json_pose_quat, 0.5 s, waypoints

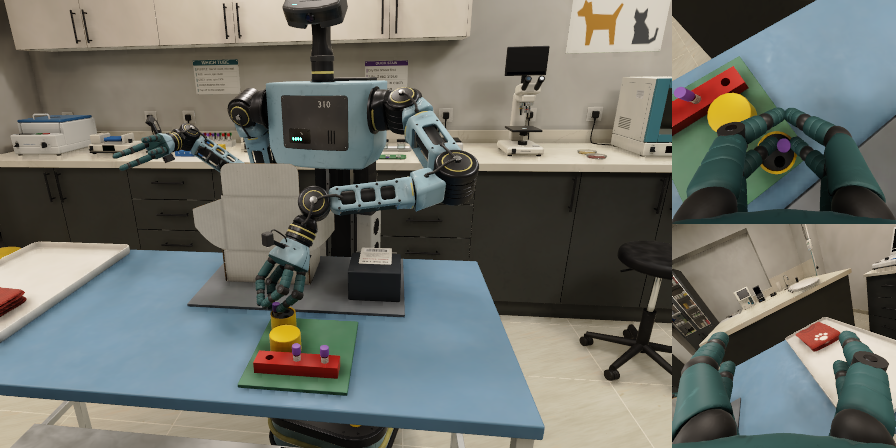R 292 -479 300, 100 0 -7, -3 -92 -38, 112, tips 19 -66 131, 19 66 131, -19 66 131, -19 -66 131. L 538 92 72, 56 -21 -80, -35 -94 0, 0, tips 19 7 130, 19 -6 130, -19 -14 130, -19 14 131. Base. Camera 1207 529 514, -87 -37 -33, -39 92 -2
{"right": {"position": [0.292, -0.479, 0.300], "rotation": [0.134, -0.718, 0.142, -0.668], "gripper": 0.112, "thumb": [0.019, -0.066, 0.131], "index": [0.019, 0.066, 0.131], "middle": [-0.019, 0.066, 0.131], "ring": [-0.019, -0.066, 0.131]}, "left": {"position": [0.538, 0.092, 0.072], "rotation": [0.057, 0.934, -0.169, 0.310], "gripper": 0.000, "thumb": [0.019, 0.007, 0.130], "index": [0.019, -0.006, 0.130], "middle": [-0.019, -0.014, 0.130], "ring": [-0.019, 0.014, 0.131]}, "base": [0.000, 0.000, 0.000]}

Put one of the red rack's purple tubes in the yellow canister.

{"left": {"position": [0.538, 0.092, 0.071], "gripper": 0.018, "thumb": [0.019, 0.018, 0.131], "index": [0.019, -0.018, 0.131], "middle": [-0.019, -0.019, 0.132], "ring": [-0.019, 0.018, 0.132]}}
